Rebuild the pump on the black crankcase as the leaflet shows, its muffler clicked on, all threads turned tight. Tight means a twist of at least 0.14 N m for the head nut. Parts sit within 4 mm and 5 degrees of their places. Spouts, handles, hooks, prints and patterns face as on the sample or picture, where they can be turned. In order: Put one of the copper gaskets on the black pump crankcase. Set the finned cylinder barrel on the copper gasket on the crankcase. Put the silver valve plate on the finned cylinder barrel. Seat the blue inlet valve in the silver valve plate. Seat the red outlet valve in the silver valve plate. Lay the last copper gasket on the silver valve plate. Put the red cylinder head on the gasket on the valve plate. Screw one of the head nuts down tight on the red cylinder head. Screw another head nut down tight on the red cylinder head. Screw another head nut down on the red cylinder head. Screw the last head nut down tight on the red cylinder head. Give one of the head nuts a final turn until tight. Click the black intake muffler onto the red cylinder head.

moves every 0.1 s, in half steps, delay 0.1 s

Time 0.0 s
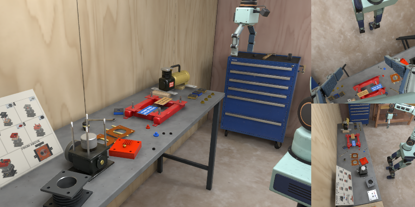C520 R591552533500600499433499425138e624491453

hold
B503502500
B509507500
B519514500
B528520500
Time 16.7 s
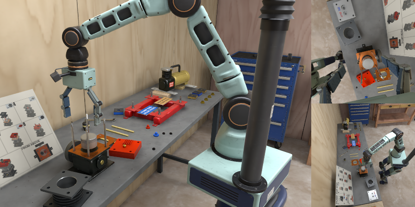C520 R438602460499600500410499544124e520503453

R486570421499490499500
R485576427497490500503
R486578431499490501500
R489576434500490500500
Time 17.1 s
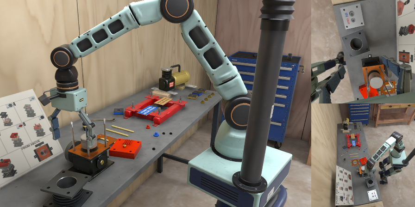C520 R435615445500600500408500538127e514507449

R490566441500492500500
R491552454499494501500
R493536468499496501500
R497524479
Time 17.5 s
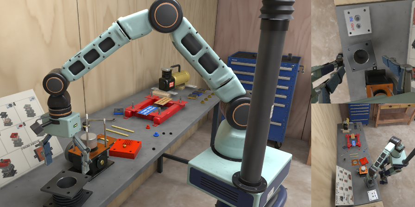C520 R433631432500600500405500532127e506514444

R499512490501498501500
hold
hold
hold
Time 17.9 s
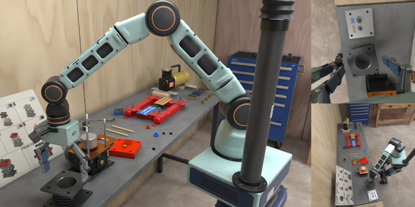C520 R433633430500600501405500531127e505515443

hold
hold
R501512501499502499500
R503524503
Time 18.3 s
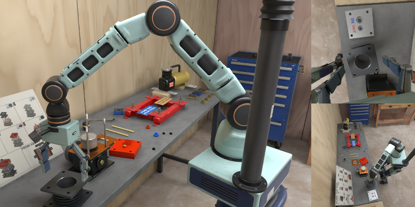C520 R433633430500600500405500531127e505515443

R503530503e490510509
R501526501
R500522500
R500518500
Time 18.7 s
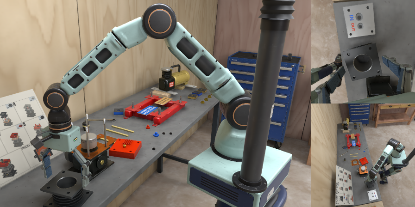C520 R433639431501600500405501532127e503517444

R500512500
hold
hold
R500498500499500501473
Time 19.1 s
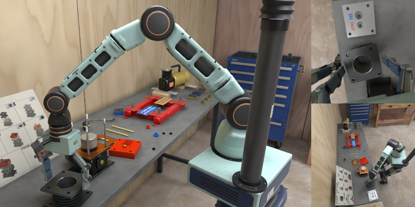C520 R433641431501600500405501532127e502518444

hold
R500500500500500500500
hold
hold
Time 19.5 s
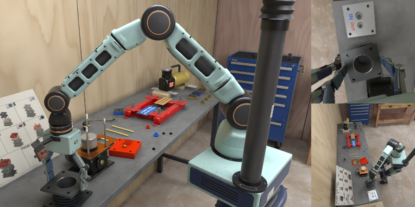C520 R433641431500600500405500532111e502518444

hold
hold
hold
R500480500
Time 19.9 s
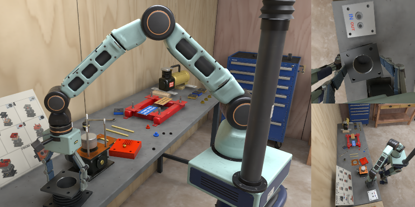C520 R433641431500600500405500532111e502518444

R501456504
R501418513500504500500
R503392524500506503500
R504376529500506503500
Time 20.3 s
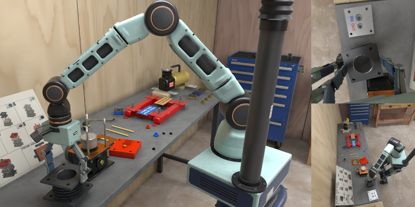C520 R433631432501600499406501534111e505515445

R506378530500506500500
R506384530500506500500
R507388532501508501500
R507388532500508503500
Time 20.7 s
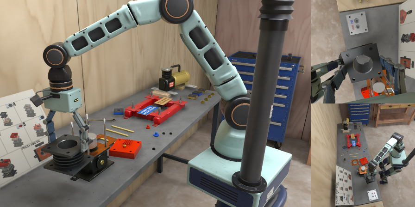C520 R434608439501600499407501538111e515507447

R508390533500506503500
R509410549501506501500
R512430567500508500500
R517460587500508500500
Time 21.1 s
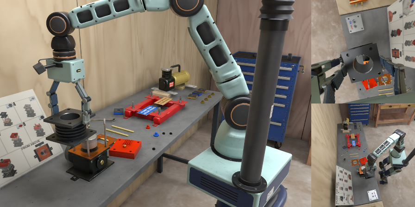C520 R436588448500600500409501542111e522502449

R519480599501508501500
R520490603501506501500
R519490599500506500500
R518488586500506500500
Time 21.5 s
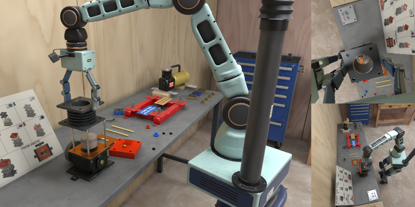C520 R439586469500600499412500547111e525501454

R514490569
R509488546501504501500
R507488529
R506488513
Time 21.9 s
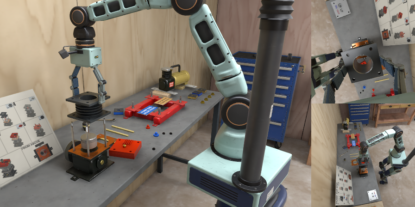C520 R441586482500600499413500550111e525501459

hold
hold
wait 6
R504488499
hold
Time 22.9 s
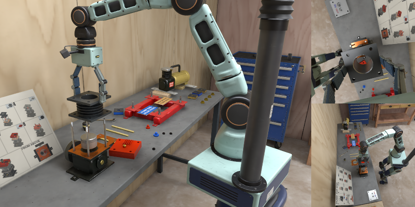C520 R442586484500600499413500550111e526501459

hold
R501488499500500500500
hold
R502488496
R498492483
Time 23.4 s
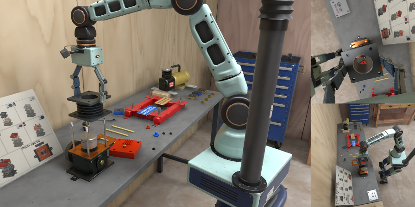C520 R442586483500600499413500550111e526501459

R493496468
R493500468
R497502481
R500504494
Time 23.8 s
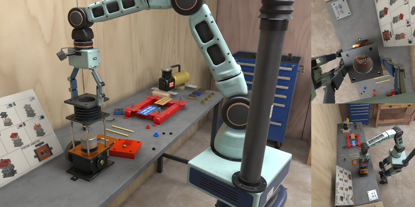C520 R440588478500600499413500550111e525501458

R501508499
R501512499
R501518499
R503530500
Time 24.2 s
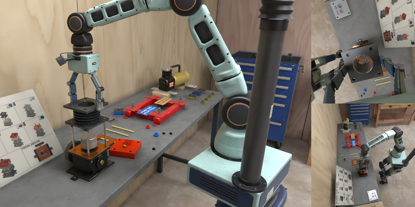C520 R440592478500600499413500550111e524502458

R503540500
R504540499
R501532499
R501526499
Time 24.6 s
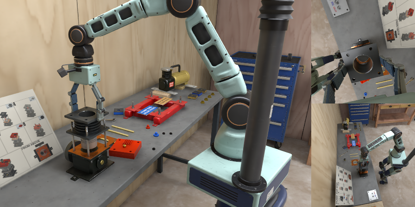C520 R440602478500600499413500550111e522503459

R503526500
R503530500
R503538497e487512512
R501532499
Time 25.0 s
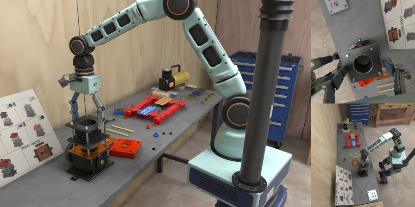C520 R440612478500600499413500550111e518506460

R501518499
R503508497
R503504497
R501498499500498500500
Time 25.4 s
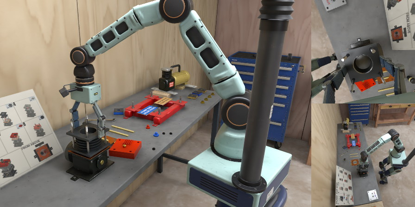C520 R440618478500600499413500550111e517507461

hold
hold
R501498499500500500513
hold
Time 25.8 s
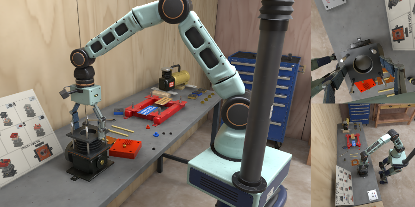C520 R440619478500600499413500549111e516507461

R504502499
hold
hold
hold
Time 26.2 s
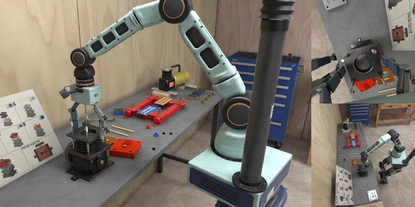C520 R440619477500600499413500549124e516507461

hold
hold
R499502501
hold
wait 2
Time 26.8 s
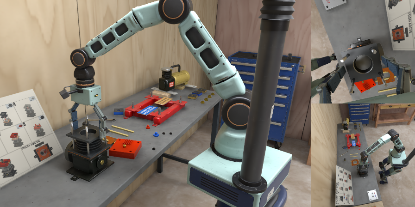C520 R440619478500600499413500549124e516507461

R500476500
R500450497
R499422493
R495412483
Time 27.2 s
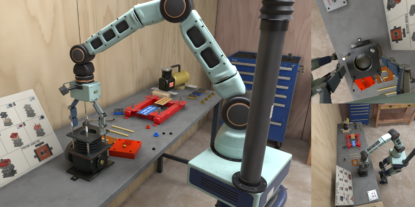C520 R440614477500600499413500549124e518506460

R483438448
R472478412500498500500
R466510396
R466526396500498500500
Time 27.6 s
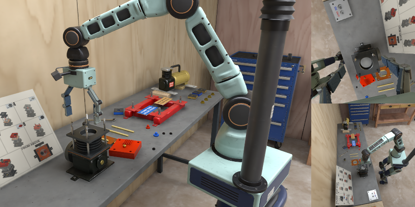C520 R437601467500600499413500549124e520504456

R468544402500498500500
R471558408500496500500
R471566411
R469566412499498501500
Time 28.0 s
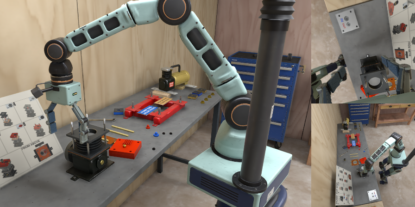C520 R430610446500600500412500547124e513509449

R472564412499498501500
R471564411499498501503
R471564411
R470562414500496503500
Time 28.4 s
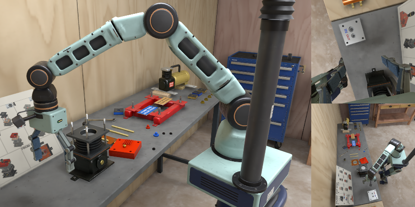C520 R424624427501600500411501546124e503517441

R473562414
R475560415
R475554425500498500500
R479544441
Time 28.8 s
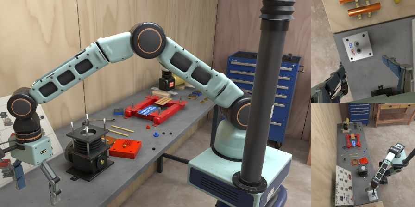C520 R418638408500600500410500545127e494529431

R485532457
R490520471
R495508486
hold
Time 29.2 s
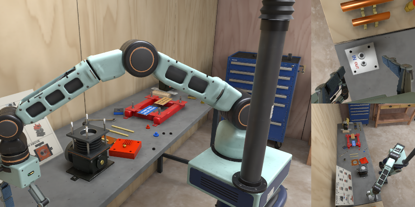C520 R415645398501600501410500544127e490539424

hold
hold
hold
hold
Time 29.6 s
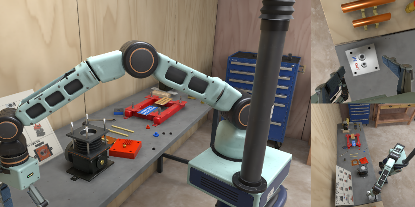C520 R415645397500600500410500544127e490539424

hold
R501516501
R501530501
R501536501e490516507
R501530501
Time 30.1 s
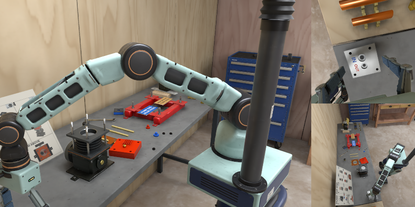C520 R415650397500600500410500544127e490540424

R501526501
R501522499
hold
R500504500
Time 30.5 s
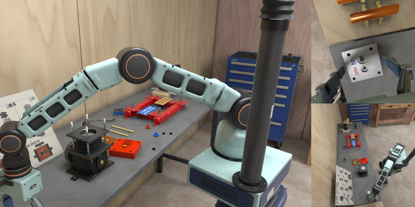C520 R415655398500600500410500544127e488543425

hold
R500500500500502500473
hold
hold
hold
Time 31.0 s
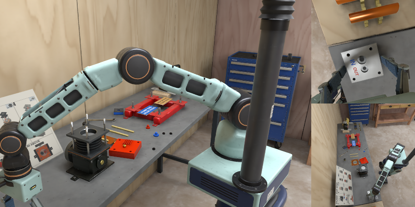C520 R415655398500600500411500545115e488543425

hold
hold
hold
hold
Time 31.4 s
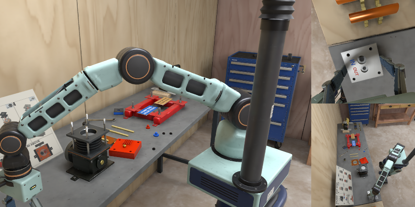C520 R415655398500600500411500545111e488543425

hold
hold
R501478504
R505454512
R514432533
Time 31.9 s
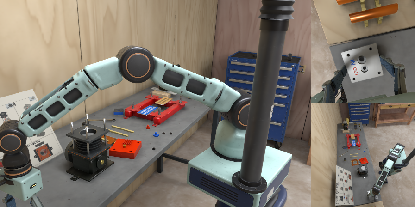C520 R416652398500600500411500545111e488542425

R526424555
R530422570499502499500
R532422574499504499500
R533422575
